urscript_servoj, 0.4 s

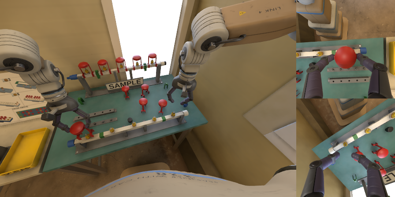R joints 122 23 -116 107 -69 24 107, 379 -200 212, -1 1 -100, 44 90 0, 30, tips 0 -23 146, 0 23 146. L joints 120 31 -123 105 -71 36 76, 321 257 191, -30 -4 -95, -11 99 -1, 55, tips 0 36 146, 0 -35 146. Torso joints 540. Base. Camera 96 -11 587, 65 -10 -75, -15 -99 0
servoj([2.1301, 0.4072, -2.0294, 1.8653, -1.2037, 0.4146, 1.8708]) # right
rq_move(195) # right
set_thumb([0.000, -0.023, 0.146]) # right
set_index([0.000, 0.023, 0.146]) # right
servoj([2.0896, 0.5426, -2.1440, 1.8401, -1.2451, 0.6367, 1.3197]) # left
rq_move(145) # left
set_thumb([0.000, 0.036, 0.146]) # left
set_index([0.000, -0.035, 0.146]) # left
set_torso([0.540])
set_base([0.000, 0.000, 0.0000])

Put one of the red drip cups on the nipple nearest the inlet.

servoj([2.1300, 0.4073, -2.0293, 1.8667, -1.2036, 0.4137, 1.8719]) # right
servoj([2.0688, 0.5410, -2.1441, 1.8383, -1.2399, 0.6236, 1.3414]) # left
rq_move(174) # left
set_thumb([0.000, 0.027, 0.145]) # left
set_index([0.000, -0.022, 0.144]) # left
set_base([0.000, 0.000, -0.0001])
